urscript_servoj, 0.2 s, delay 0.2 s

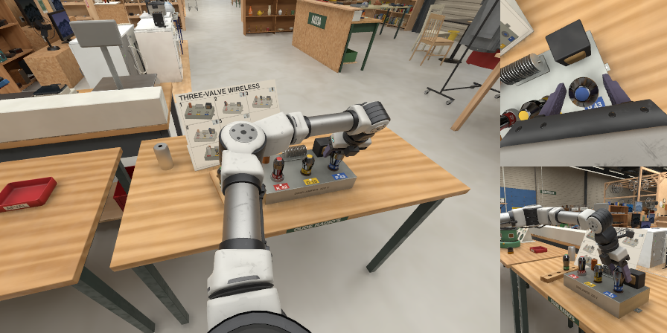R joints -16 100 94 82 106 80 103, 873 -237 123, 45 7 -89, 15 -99 0, 69. Torso joints 612. Base. Head 6 42. Camera 253 9 591, 74 8 -67, 11 -99 0
servoj([-0.2716, 1.7434, 1.6444, 1.4267, 1.8527, 1.4019, 1.7965])
rq_move(95)
set_torso([0.612])
set_base([0.000, 0.000, 0.0000])
set_head([0.1052, 0.7317])

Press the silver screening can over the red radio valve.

servoj([-0.2863, 1.7720, 1.6199, 1.4625, 1.8219, 1.4331, 1.7854])
rq_move(56)
set_base([0.000, 0.000, -0.0001])
